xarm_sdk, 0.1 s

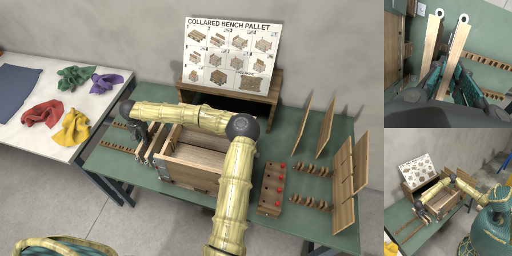R 737 91 125, 0 0 -100, 33 95 0, 18. Base. Camera 87 -256 1062, 60 9 -79, 1 -99 -11
arm.set_servo_cartesian([737.0, 91.4, 125.0, -180.0, 0.1, 161.0])
arm.set_gripper_position(134)
base.move(0.0, 0.0, 0.0)

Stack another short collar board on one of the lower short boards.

arm.set_servo_cartesian([737.0, 92.4, 168.8, -180.1, 0.5, 161.0])
arm.set_gripper_position(0)
